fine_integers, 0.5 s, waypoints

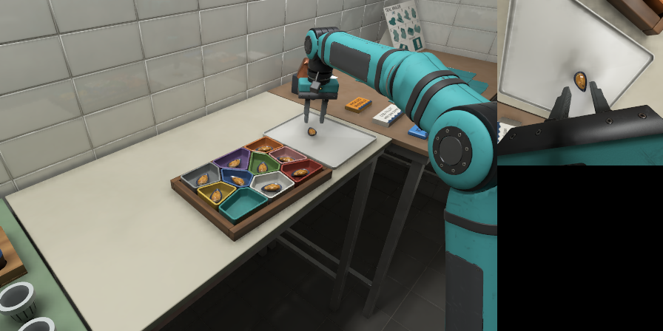R 787 -301 60, 0 0 -100, 65 76 0, 36. Camera 146 433 539, 66 -50 -57, -60 -80 0
78684,-30109,5952,-10834,-29484,33,3574

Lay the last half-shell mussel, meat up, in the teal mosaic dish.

78807,-30116,1796,-10821,-29469,12,3574
